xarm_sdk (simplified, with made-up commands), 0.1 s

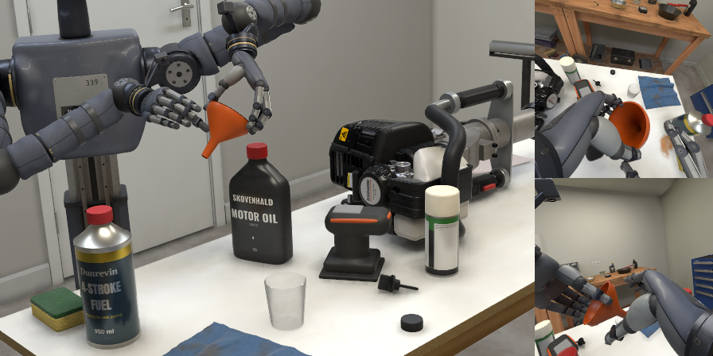R 474 226 327, 50 74 -45, 82 -25 51, 96, tips 15 -11 123, 21 106 124, 4 103 126, -12 100 122, -27 99 105. L 485 285 332, 31 -62 -72, -65 -69 31, 87, tips 15 3 124, 21 -99 125, 3 -100 125, -13 -94 121, -28 -94 107. Camera 2167 42 740, -94 17 -30, 20 98 -5
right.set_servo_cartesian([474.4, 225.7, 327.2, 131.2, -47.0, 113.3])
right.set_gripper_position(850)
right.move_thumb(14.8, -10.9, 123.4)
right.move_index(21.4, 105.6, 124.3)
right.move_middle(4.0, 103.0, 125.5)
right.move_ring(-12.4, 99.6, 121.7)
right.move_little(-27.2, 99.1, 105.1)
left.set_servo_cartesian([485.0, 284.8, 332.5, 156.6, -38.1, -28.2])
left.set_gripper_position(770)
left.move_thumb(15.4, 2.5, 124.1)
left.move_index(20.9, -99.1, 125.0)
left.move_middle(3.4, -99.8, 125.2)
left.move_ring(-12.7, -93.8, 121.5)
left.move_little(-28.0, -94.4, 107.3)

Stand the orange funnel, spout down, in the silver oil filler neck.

right.set_servo_cartesian([464.0, 207.5, 322.0, 128.2, -43.3, 116.9])
right.move_thumb(14.9, -12.8, 122.9)
right.move_index(21.3, 106.8, 123.7)
right.move_middle(4.0, 105.8, 125.5)
right.move_ring(-12.5, 106.6, 121.7)
right.move_little(-28.3, 104.1, 102.0)
left.set_servo_cartesian([486.2, 329.1, 336.1, 160.3, -32.7, -28.3])
left.set_gripper_position(637)
left.move_thumb(15.4, -11.4, 125.6)
left.move_index(21.2, -91.2, 126.8)
left.move_middle(3.6, -96.3, 125.5)
left.move_ring(-12.6, -92.2, 121.5)
left.move_little(-27.9, -95.1, 106.9)
